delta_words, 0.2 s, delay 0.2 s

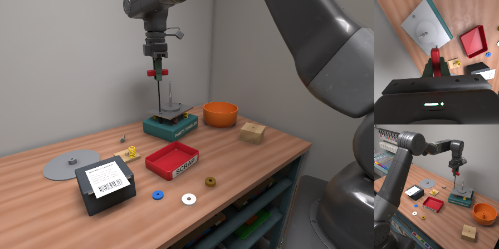R -108 151 755, 0 100 0, 40 1 -92, 16. Base. Camera 402, 0 42 91, 100 0 0

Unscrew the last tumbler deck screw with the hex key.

R down 6 cw 27 close 16 B500500500
